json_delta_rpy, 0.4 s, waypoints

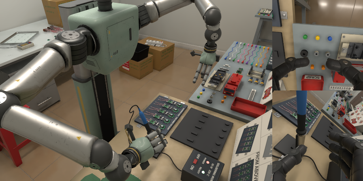R 446 -244 124, -4 92 -39, 73 29 62, 42, tips 0 -30 145, 23 29 147, 0 29 147, -23 29 146. L 465 285 136, 1 0 -100, 3 100 0, 27, tips 0 23 129, 23 -101 131, 0 -22 131, -23 -101 131. Base. Camera 698 -694 711, -48 67 -57, 83 56 -4

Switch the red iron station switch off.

{"right": {"position": {"x": 51.5, "y": 11.2, "z": 1.5}, "rotation": {"roll": -21.2, "pitch": -6.7, "yaw": 14.0}, "grip": 0.34, "thumb": {"thumb_x": 0.0, "thumb_y": -0.5, "thumb_z": -0.5}, "index": {"index_x": 0.0, "index_y": -0.5, "index_z": 0.0}, "middle": {"middle_x": 0.0, "middle_y": -0.5, "middle_z": 0.0}, "ring": {"ring_x": 0.0, "ring_y": -0.5, "ring_z": 0.0}}, "left": {"position": {"x": 0.0, "y": 0.1, "z": -0.1}, "rotation": {"roll": -0.1, "pitch": 0.0, "yaw": 0.0}, "thumb": {"thumb_x": 0.0, "thumb_y": -0.1, "thumb_z": 0.1}, "index": {"index_x": 0.0, "index_y": -2.0, "index_z": -1.6}, "middle": {"middle_x": 0.0, "middle_y": -0.9, "middle_z": -0.4}, "ring": {"ring_x": 0.0, "ring_y": -2.9, "ring_z": -2.9}}, "base": {"forward": 0.1, "left": 0.0, "turn_left": 0.0}}
